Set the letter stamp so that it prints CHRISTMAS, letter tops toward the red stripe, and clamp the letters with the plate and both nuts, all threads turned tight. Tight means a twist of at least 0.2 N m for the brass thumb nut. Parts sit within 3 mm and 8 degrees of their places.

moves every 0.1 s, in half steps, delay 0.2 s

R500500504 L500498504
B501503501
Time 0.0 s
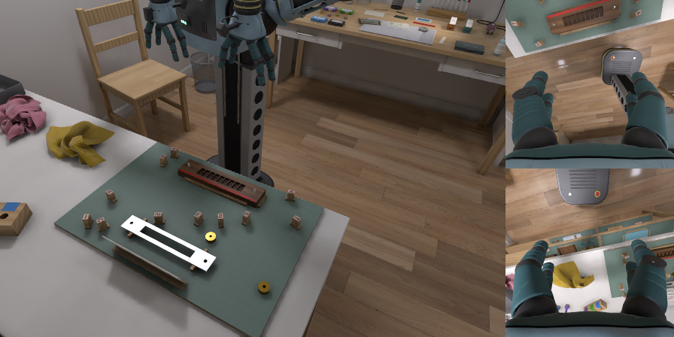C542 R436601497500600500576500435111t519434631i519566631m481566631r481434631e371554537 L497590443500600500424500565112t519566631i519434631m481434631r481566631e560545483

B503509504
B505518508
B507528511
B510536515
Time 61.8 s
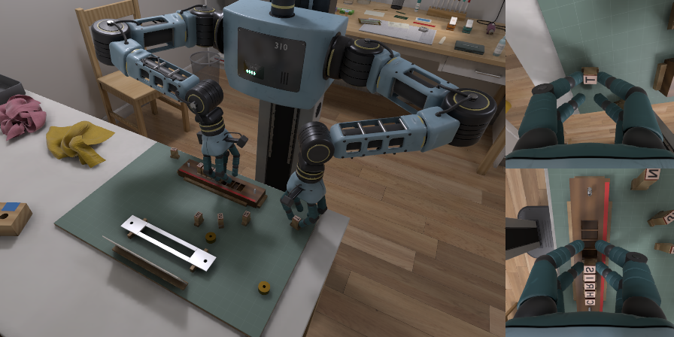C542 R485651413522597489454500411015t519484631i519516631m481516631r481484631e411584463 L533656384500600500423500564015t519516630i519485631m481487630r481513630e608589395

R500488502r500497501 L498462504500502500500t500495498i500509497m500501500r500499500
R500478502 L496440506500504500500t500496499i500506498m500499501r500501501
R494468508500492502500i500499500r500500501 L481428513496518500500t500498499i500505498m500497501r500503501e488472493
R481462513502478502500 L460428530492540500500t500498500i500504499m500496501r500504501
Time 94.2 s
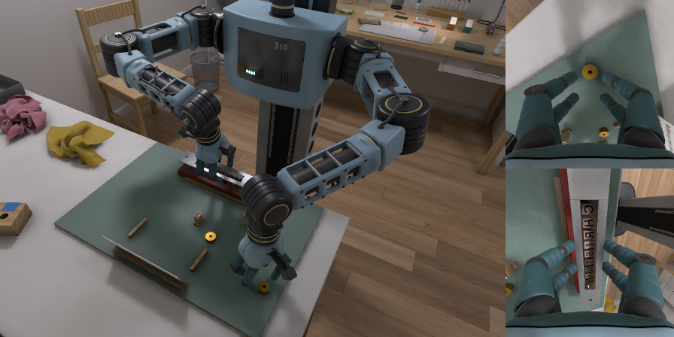C542 R481647415513596524545473585035t519474631i519526631m481526631r481474631e419588455 L508654342500600500416500446032t519524631i519476631m481475631r481525631e571586383

hold
hold
hold
R500500500
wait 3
R500504500 L500508502
R500508500500500502500 L500518502t500499500i500501500m500502500r500498500
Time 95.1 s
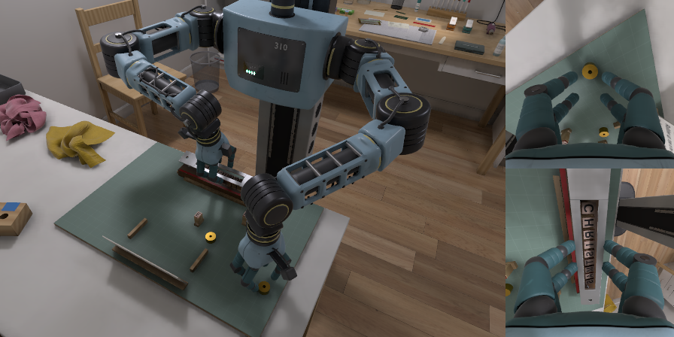C542 R481648414513596524545473585035t519474631i519526631m481526631r481474631e419588454 L508654342500600500416500446032t519524631i519476631m481475631r481525631e571586383

R500510502 L500524502t500496499i500507498m500508498r500492498
R500510504 L500524504t500493498i500510497m500511497r500489497
R502506506 L500516504t500496499i500507498m500507498r500493498
R504504508 L500510504t500501500i500499500m500498500r500502500
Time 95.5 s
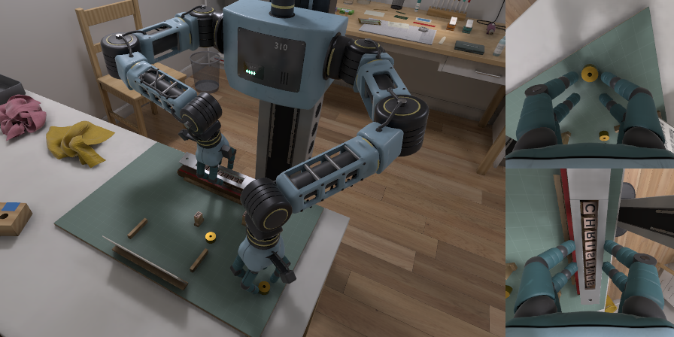C542 R481649414512596524545473585035t519474631i519526631m481526631r481474631e419589454 L508657342500600500416500446027t519522631i519479630m481479631r481521631e571587383

Lt500505501i500494502m500492502r500508502
R502500506 L500504502t500505501i500493502
R502500504
R500502504496500502500
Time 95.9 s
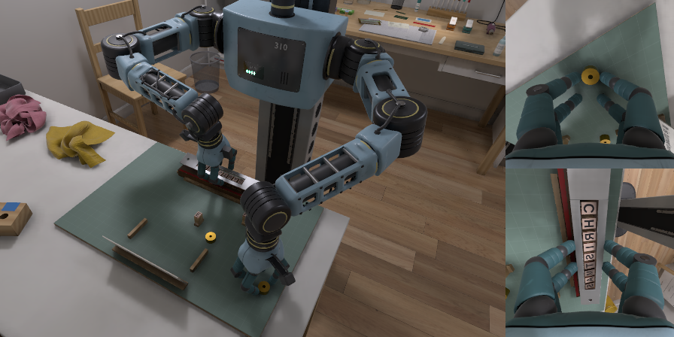C542 R481650415512596524545473585035t519474631i519526631m481526631r481474631e419589454 L507659342500600500416500446027t519522630i519479630m481479630r481521630e571588383

R500504504490500505500 Li500499500
R500504506484500509500
R502502506479500511500
R502502504477500511500
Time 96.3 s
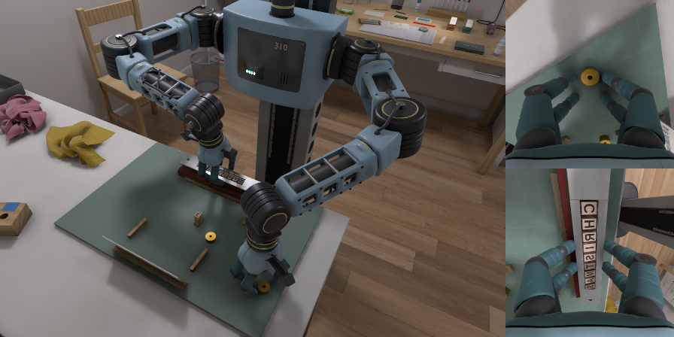C542 R481651415510597521545476586035t519474631i519526631m481526631r481474631e419589454 L507659342500600500416500446033t519525631i519476631m481476631r481524631e571588383

R502500504482500509500
hold
R500498502
hold
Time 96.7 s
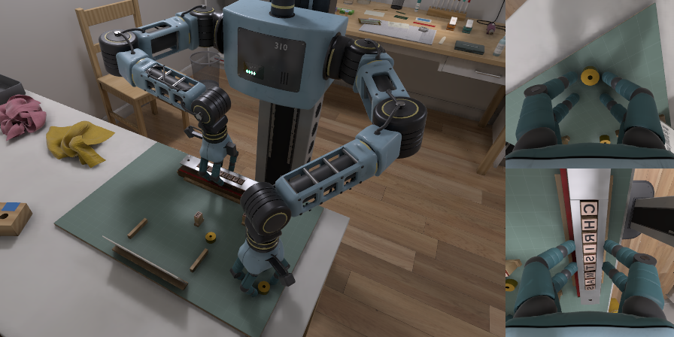C542 R481651415505599510546489588035t519474631i519526631m481526631r481474631e418588455 L507659342500600500416500446033t519525631i519476631m481476631r481524631e571588383

hold
hold
R500500504494500504500
R502500504486500507500
R502502504484500509500
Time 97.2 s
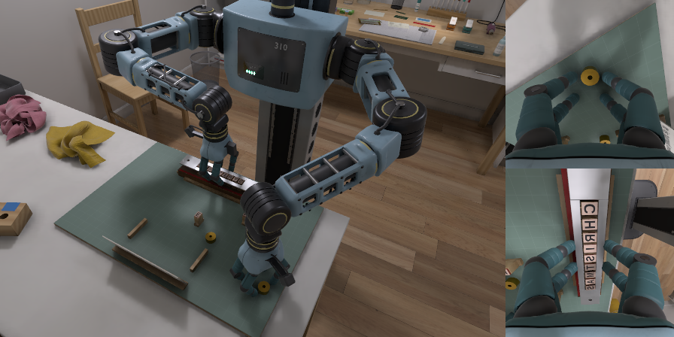C542 R481651415504600509546490588035t519474631i519526631m481526631r481474631e418587455 L507659342500600500416500446033t519525631i519476631m481476631r481524631e571588383

R500502504486500507500
R500504502e500492500
R500504502
R500506502
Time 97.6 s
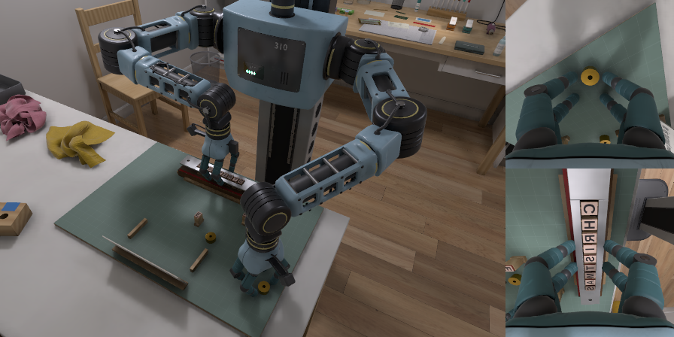C542 R481651415500600502547499589035t519474631i519526631m481526631r481474631e418586456 L507659342500600500416500446033t519525631i519476631m481476631r481524631e571588383

R500508502 Lt500495500i500505500m500505500r500495500
R500508504
R500508502t500504499i500493498m500493498r500506499 Lm500505500r500495500
R500504502500498500500t500501500i500498500m500498500r500502500 Lt500495500i500505500m500505500r500495500
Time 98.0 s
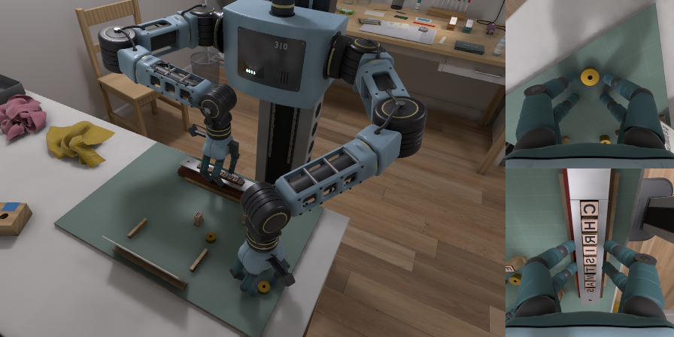C542 R481653415499600500547500589035t519474631i519526631m481526631r481474631e418586456 L507659342500600500416500446031t519524631i519476631m481477631r481523631e570588383

Rt500499500i500501500m500501500r500499500 Lt500497499i500504499m500505498r500495498
R500496502t500497500i500503500m500503500r500497500 Lt500490497i500516495m500516494r500484494
R500492502t500495500i500505500m500505500r500495500 Lt500484493i500525488m500524488r500476488
R500484502 Li500525488
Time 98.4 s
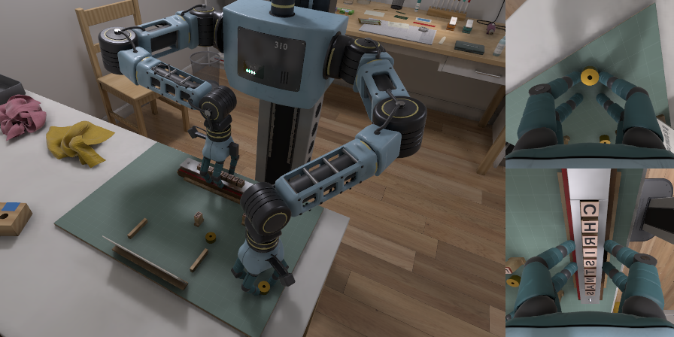C542 R481654415499600500546500589037t519473631i519527631m481527631r481473631e418586455 L507659342500600500416500446021t519519631i519481631m481483631r481517631e570588383

R500474502500502500500 L500494502t500484494i500523489m500513494r500487494
R498458498500510500500 L500484502t500486495i500521491m500510496r500490496
R495446490500522500500t500505500i500495500m500495500r500505500 L500470504500502500500t500487496i500520492m500509497r500491497
R485452473500548500500t500505500r500505500 L502448508500506502500t500488496i500519492m500508497r500492497
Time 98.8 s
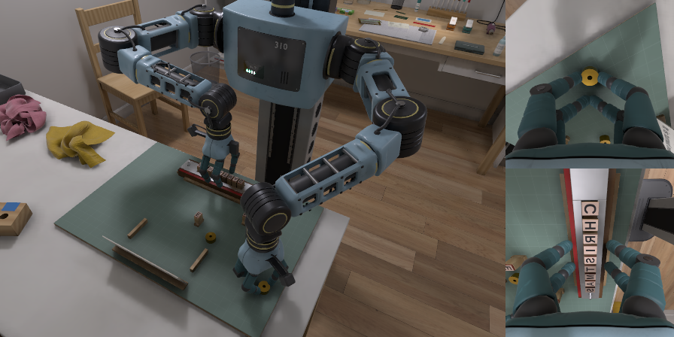C542 R481652415499600500546500589046t519469631i519531631m481531631r481469631e418585456 L507659342500600500416500446017t519517630i519483630m481495626r481506626e570588383

R476466457500578500500t500505500e506482496 L503430518500514500500t500489496i500517493m500506497r500494497
R469482440500604500500t500501500i500499500m500499500r500501500 L506428546500540500500t500491497i500515494m500504498r500496498e532464504
R463492430500620500500t500506499i500490498m500490498r500509498 L506440578500568500500t500493498i500512496m500502499r500498499e540468504
R462496424498630500500t500502500i500497500m500498500r500503500 L508460613500596500500i500511496m500501500r500499500e550474506
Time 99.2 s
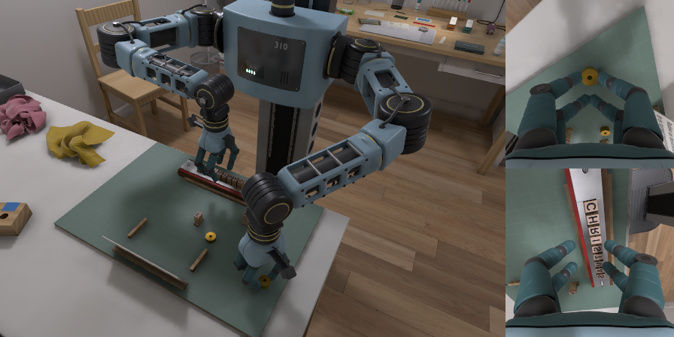C542 R479644411499600500565500576038t519473631i519527631m481527631r481473631e418582456 L508652343500600500414500449018t519517630i519483631m481494627r481506627e572585383

R460498424498634502500t500507499i500490498m500490498r500510498 L511480635502616500500t500494498i500510497m500499500r500501500e554484509
R460498422498634502500t500499501i500502501m500502501r500499501 L513492649502628498500i500509497
R458500422498634500500r500498501 L514498653502634498500t500495498m500499500r500501500
R460500422498634500500m500504501 L514500655502636498500t500495499r500501501
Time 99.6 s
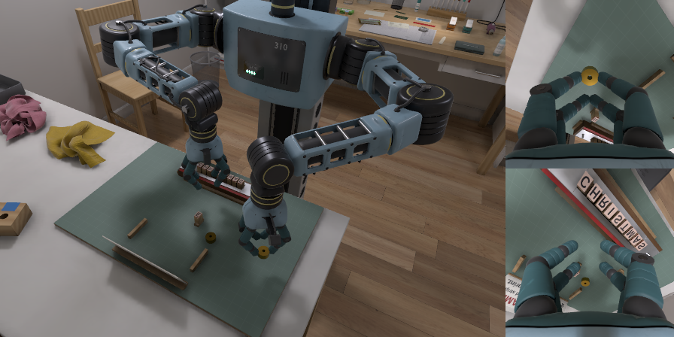C542 R474643401500600501597500526029t519476631i519522630m481522631r481477630e420581453 L508645355499600499401499483018t519517631i519483631m481493628r481507628e580580384

R460500424498634500500t500499500 L514500655502636498500
R460498426498630502500e542502470 L514500653502632498500t500493499i500511497m500501500r500499500
R463500430498622502500e543502472 L513502643502624500500t500493498i500510497
R471500444498598502500 L510506617502600500500t500494498i500509497m500499500r500500499
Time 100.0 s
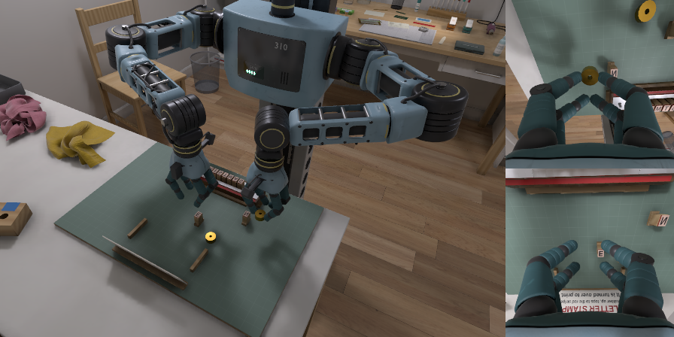C542 R467643386501600501583500445031t519476631i519524631m481524631r481476631e425583450 L510644382500600499421501561019t519518631i519483631m481492628r481508628e586580386

R478500461498572502500 L508508586502574500500t500496498i500507497m500497501r500502500
R487500479498542502500 L505508552502544498500t500497499i500505498m500496502r500504501
L503504526t500498500i500504499m500496502r500505502
Lt500495498i500508497m500500501r500500501
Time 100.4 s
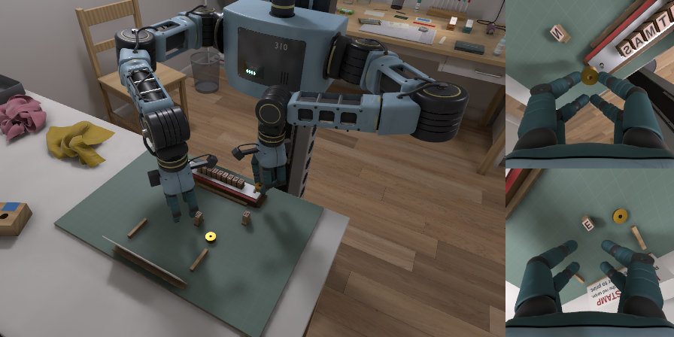C542 R463643377500600501542501409032t519476631i519524631m481524631r481476631e431583446 L512645400499600499465501594019t519517631i519482631m481492628r481508628e586580386

R500498502 L500500504502502500500t500494498i500510497m500503499r500497499
R500498502 Lt500493498
L500498502t500495499
Li500508498m500500499r500499500
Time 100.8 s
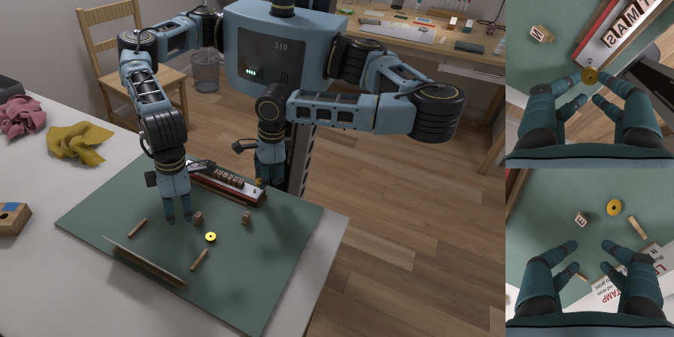C542 R461644375500600501530501405032t519476631i519524631m481524631r481476631e432583445 L512646405500600500478500598019t519517631i519482631m481490630r481510629e585580385

L496502502m500499500r500501501e494492500
L488508499498500502500t500496499i500506498m500497501r500503501e488496497
L482512499498500504500t500497499i500505498
L482514499m500496501r500504501
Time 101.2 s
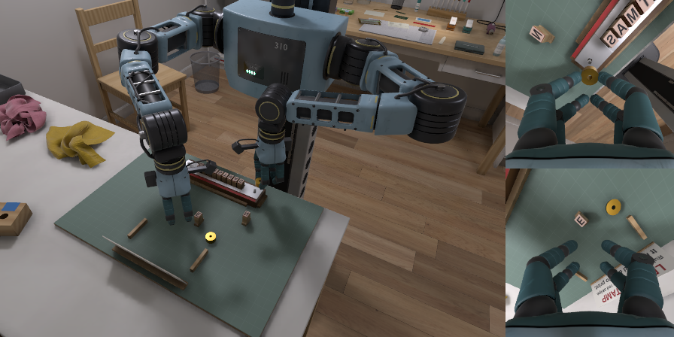C542 R461643375500600500530501405032t519476631i519524631m481524631r481476631e432583445 L512646405500600500478500598019t519518631i519482631m481492628r481508628e585580385

L488512501t500498499i500504499m500497501
L494510502t500497499i500505499m500499501r500501501
L498508502t500495499i500508498m500503500r500498500
L498508502t500493498i500511496m500506498r500494498
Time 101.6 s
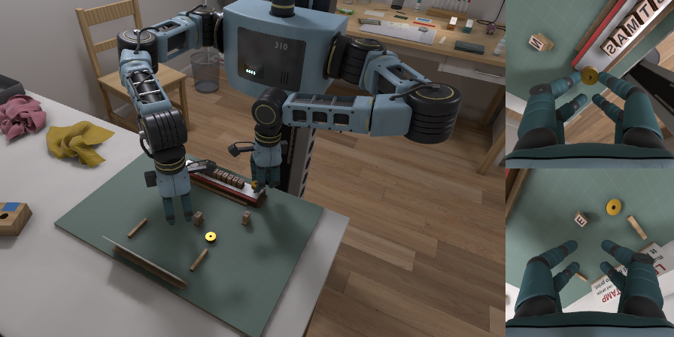C542 R461644375500600500530501405032t519476631i519524631m481524631r481476631e432583445 L510648404499600499478500598020t519518631i519482631m481488629r481512629e583581385

L500508502m500505498r500495498
L500508502t500495498i500508497m500501499r500499499
L500508502t500496499i500506498m500497501r500502501
L500508502t500497500i500505499m500496502r500504502
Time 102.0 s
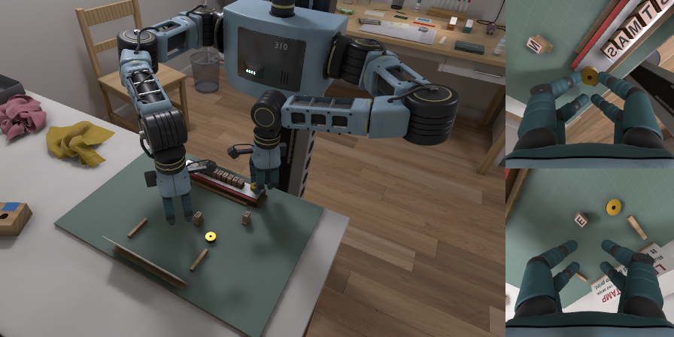C542 R461643375500600500530501405032t519476631i519524631m481524631r481476631e432583445 L509650404498600499478500598019t519517631i519482631m481492629r481508629e583581385

L500506502i500505499m500496502r500504502
L500504502t500497499i500504499m500497501
Lt500498499r500503501
Li500504499m500498500
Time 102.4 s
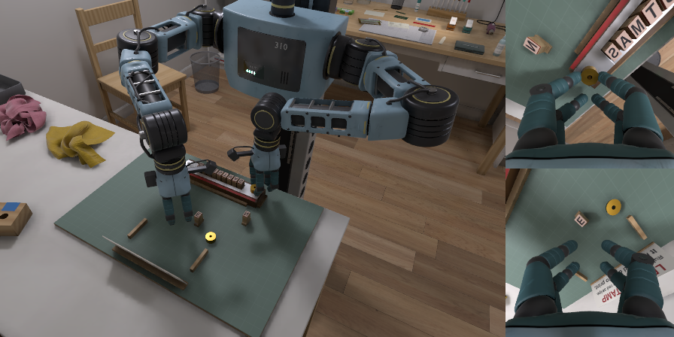C542 R461644375500600500530501405032t519476631i519524631m481524631r481476631e432583445 L509651404498600499478500598020t519518632i519482631m481489630r481511630e583582385

Li500503499m500498500r500502500
hold
Lt500499499i500502499r500501500
Lt500499500i500501500m500501500r500499500
Lt500501500i500499500m500499500r500501500
Lt500503500i500497500m500497500r500503500
L500498502t500505500i500495500m500495500r500505500
L500496502t500507500i500493500m500491501r500510501
L500494502t500505500i500496500m500492501
L500484502t500502500m500493501
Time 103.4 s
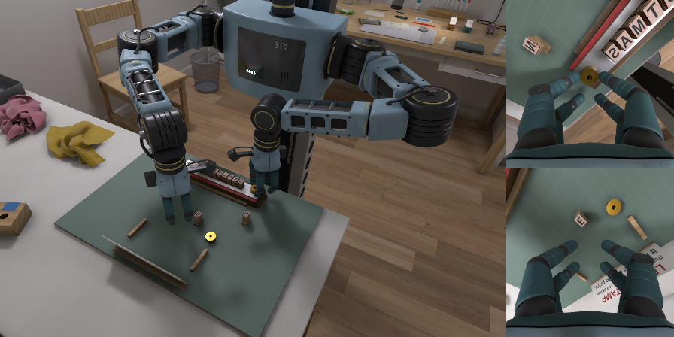C542 R461643375500600500530501405032t519476631i519524631m481524631r481476631e432583445 L509652404498600499478500598024t519520631i519480631m481485630r481515630e583582385

L500474502500498500500i500501500m500497500
L502462498500486500500t500499500r500501500
L506456490500466498500
L513464479500436498500
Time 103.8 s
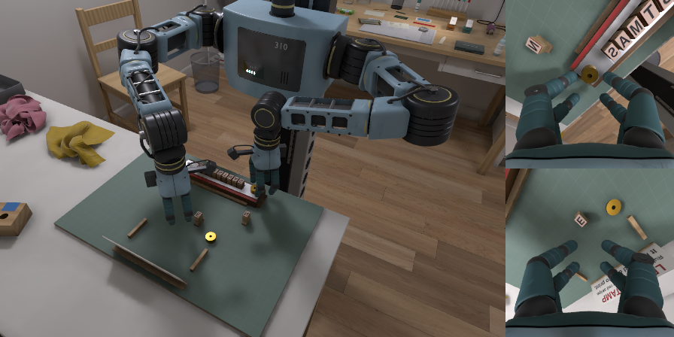C542 R461644375500600500530501405032t519476631i519524631m481524631r481476631e432583445 L509650404498600499478500598034t519525631i519475631m481476631r481524631e583581385

R502498502 L520476469500408498500
R512498497 L524490463502386500500e528494509
R527500489 L526496459502376498500
R549508476 L526498457502374498500
